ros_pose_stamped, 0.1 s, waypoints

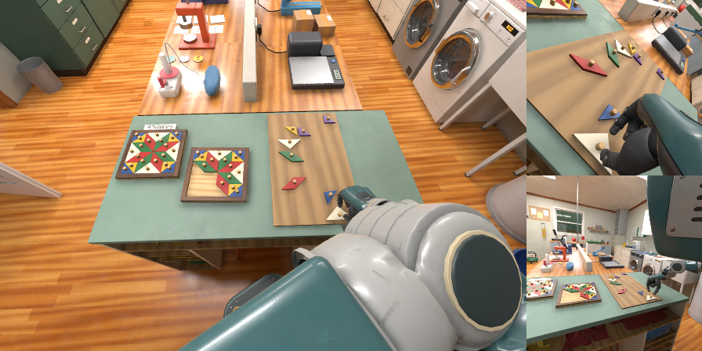R 178 -374 63, -1 0 -100, 96 -27 0, 12, tips 15 28 125, 15 66 125, 6 44 74, -10 40 66, -21 39 60. Base. Head -32 60. Camera 105 -39 696, 42 -26 -87, -52 -85 0
pose: {position: {x: 0.1777, y: -0.3735, z: 0.0625}, orientation: {x: -0.796, y: -0.606, z: 0.004, w: 0.000}}
gripper: {position: 0.0118}
thumb: {thumb_x: 0.0152, thumb_y: 0.0278, thumb_z: 0.1246}
index: {index_x: 0.0152, index_y: 0.0658, index_z: 0.1253}
middle: {middle_x: 0.0062, middle_y: 0.0435, middle_z: 0.0742}
ring: {ring_x: -0.0099, ring_y: 0.0400, ring_z: 0.0660}
little: {little_x: -0.0211, little_y: 0.0390, little_z: 0.0596}
base: {forward: 0.0000, left: 0.0000, turn_left: 0.000}
head: {pan: -0.551, tilt: 1.052}

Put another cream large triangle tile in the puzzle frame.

pose: {position: {x: 0.1759, y: -0.3756, z: 0.0604}, orientation: {x: -0.796, y: -0.606, z: 0.005, w: 0.000}}
gripper: {position: 0.0120}
thumb: {thumb_x: 0.0152, thumb_y: 0.0279, thumb_z: 0.1246}
index: {index_x: 0.0151, index_y: 0.0656, index_z: 0.1252}
middle: {middle_x: 0.0065, middle_y: 0.0437, middle_z: 0.0745}
ring: {ring_x: -0.0099, ring_y: 0.0401, ring_z: 0.0654}
little: {little_x: -0.0218, little_y: 0.0392, little_z: 0.0591}
base: {forward: 0.0001, left: 0.0000, turn_left: 0.000}
head: {pan: -0.547, tilt: 1.050}
